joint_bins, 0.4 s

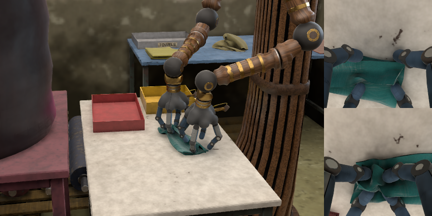R joints -27 15 -37 65 10 -78 -6, 386 186 21, -3 -1 -100, 40 92 -2, 34, tips 0 -29 172, 24 0 169, 0 24 170, -24 0 169. L joints -30 -32 32 100 30 -72 -34, 304 338 31, 3 -22 -98, -89 43 -13, 78, tips 0 49 179, 49 0 179, 0 -49 179, -49 0 179. Torso joints 686. Base. Camera 603 2006 808, -8 -93 -35, -100 9 1

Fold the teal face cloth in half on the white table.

128 128 128 128 128 128 128 44 128 121 134 142 128 139 128 142 139 114 128 139 128 128 128 128 128 128 128 102 128 128 128 128 128 128 128 128 128 128 128 128 128 128 128 128
